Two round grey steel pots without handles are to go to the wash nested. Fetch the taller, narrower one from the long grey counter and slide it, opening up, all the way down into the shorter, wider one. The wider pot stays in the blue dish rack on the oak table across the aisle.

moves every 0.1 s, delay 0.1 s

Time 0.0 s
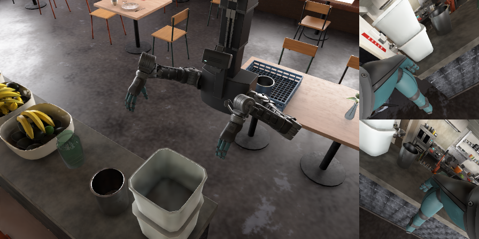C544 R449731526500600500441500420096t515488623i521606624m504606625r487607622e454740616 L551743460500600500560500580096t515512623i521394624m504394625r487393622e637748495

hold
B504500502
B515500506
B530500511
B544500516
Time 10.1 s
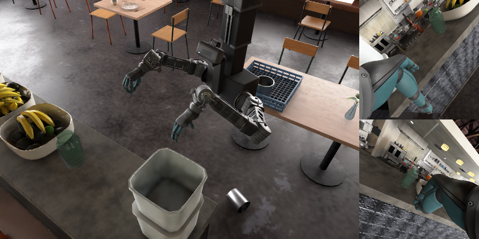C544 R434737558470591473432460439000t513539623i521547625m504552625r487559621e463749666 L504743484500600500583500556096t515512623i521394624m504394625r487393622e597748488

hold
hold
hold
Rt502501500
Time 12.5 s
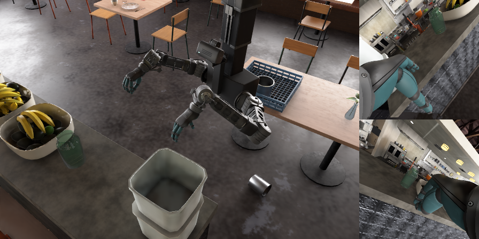C544 R434737558470591473432460439000t513539623i521548625m504551625r487560621e463749666 L504743484500600500583500556096t515512623i521394624m504394625r487393622e597748488

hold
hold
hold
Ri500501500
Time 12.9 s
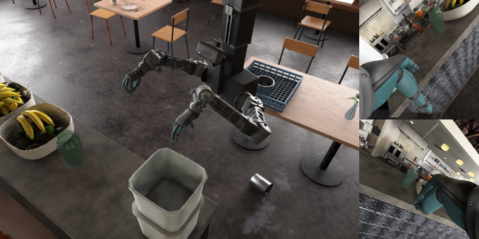C544 R434737558470591473432460439000t513539623i521548625m504551625r487560621e463749666 L504743484500600500583500556096t515512623i521394624m504394625r487393622e597748488

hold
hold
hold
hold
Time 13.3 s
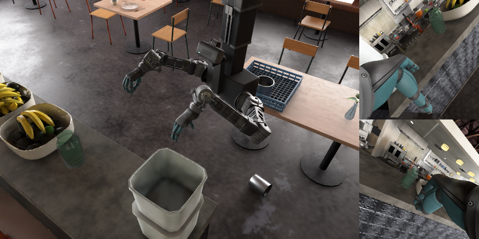C544 R434737558470591473432460439000t513539623i521547624m504551625r487560621e463749666 L504743484500600500583500556096t515512623i521394624m504394625r487393622e597748488

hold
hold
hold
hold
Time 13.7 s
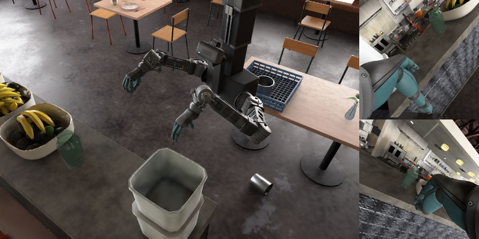C544 R434737558470591473432460439000t513539623i521547624m504551625r487560621e463749666 L504743484500600500583500556096t515512623i521394624m504394625r487393622e597748488

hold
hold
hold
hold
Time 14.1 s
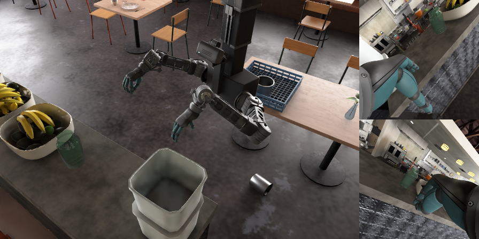C544 R434737558470591473432460439000t513539623i521547624m504551625r487560621e463749666 L504743484500600500583500556096t515512623i521394624m504394625r487393622e597748488

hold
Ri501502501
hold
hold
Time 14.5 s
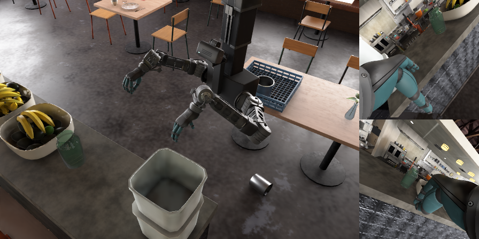C544 R434737558470591473432460439000t513539623i522549625m504551625r487560621e463749666 L504743484500600500583500556096t515512623i521394624m504394625r487393622e597748488

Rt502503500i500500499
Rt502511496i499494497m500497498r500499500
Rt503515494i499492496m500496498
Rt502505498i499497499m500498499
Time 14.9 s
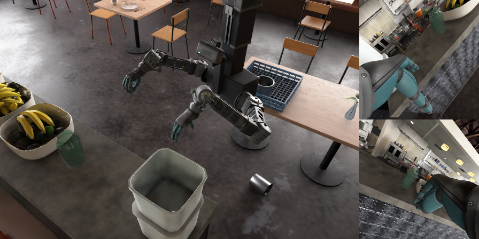C544 R434737558470591473432460439000t513543622i523548625m504551624r487559621e463749666 L504743484500600500583500556096t515512623i521394624m504394625r487393622e597748488

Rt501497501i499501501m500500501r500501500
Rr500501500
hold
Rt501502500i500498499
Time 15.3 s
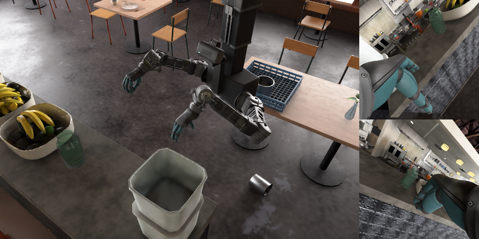C544 R434737558470591473432460439000t513540623i522550626m504551625r487560621e463749666 L504743484500600500583500556096t515512623i521394624m504394625r487393622e597748488

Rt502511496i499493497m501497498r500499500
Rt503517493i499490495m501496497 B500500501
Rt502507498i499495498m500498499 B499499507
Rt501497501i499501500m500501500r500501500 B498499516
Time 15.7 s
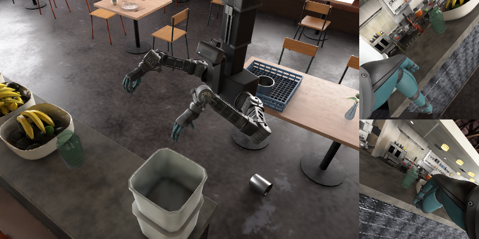C544 R434737557470591473432460438000t514544622i523548625m504551625r487559621e462749665 L505743484500600500583500556096t515512623i521394624m504394625r487393622e598748488

Rr500501500 B497499527
B496499538
B494498548
Rt501500500i500499500 B493498556
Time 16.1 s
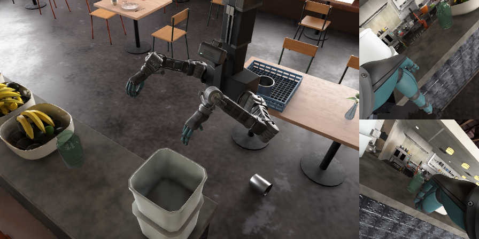C544 R443737543473591470439460432000t513541623i522550625m504551625r487560621e460749654 L521743478500600500576500564096t515512623i521394624m504394625r487393622e613748492

B491498563
Ri500498500 B490498569
B490498575
Rt501501500 B489499579
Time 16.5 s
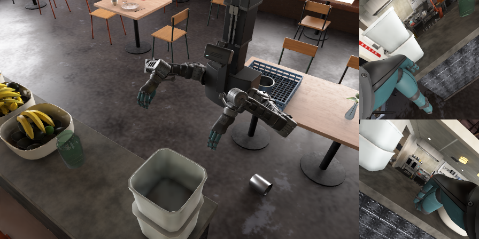C544 R464737520480592465454460421000t513541623i522550626m504551625r487560621e458749632 L553743472500600500562500578096t515512623i521394624m504394625r487393622e641748503

Ri499498499 B489500582
Rt502501500 B488500583
B489501583
B489502581
